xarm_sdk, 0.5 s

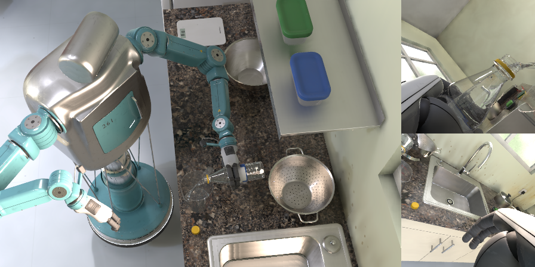R 361 -299 1186, 0 0 -100, 98 18 0, 56, tips 15 11 124, 24 82 125, 6 82 125. L 573 100 1071, 59 -49 -64, -52 38 -76, 23, tips 17 -32 122, 21 -77 124, 4 -63 123. Camera 946 -515 2658, -32 38 -86, 77 63 -1
right.set_servo_cartesian([361.3, -299.1, 1185.6, 179.9, -0.1, 100.4])
right.set_gripper_position(496)
right.move_thumb(15.1, 11.2, 124.4)
right.move_index(23.8, 82.3, 125.2)
right.move_middle(6.5, 82.1, 125.1)
left.set_servo_cartesian([572.9, 99.8, 1071.1, -130.1, -2.1, -128.3])
left.set_gripper_position(202)
left.move_thumb(16.5, -31.8, 122.3)
left.move_index(20.6, -76.6, 124.1)
left.move_middle(4.2, -62.6, 123.1)

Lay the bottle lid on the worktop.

right.set_servo_cartesian([361.4, -299.1, 1185.5, 179.9, -0.1, 100.4])
right.set_gripper_position(491)
right.move_thumb(15.2, 11.6, 124.3)
right.move_index(23.6, 82.1, 124.9)
right.move_middle(6.5, 82.2, 125.0)
left.set_servo_cartesian([573.1, 100.8, 1074.7, -130.1, 1.7, -128.4])
left.set_gripper_position(72)
left.move_thumb(17.4, -49.0, 117.6)
left.move_index(20.6, -70.8, 123.9)
left.move_middle(4.3, -58.9, 122.3)
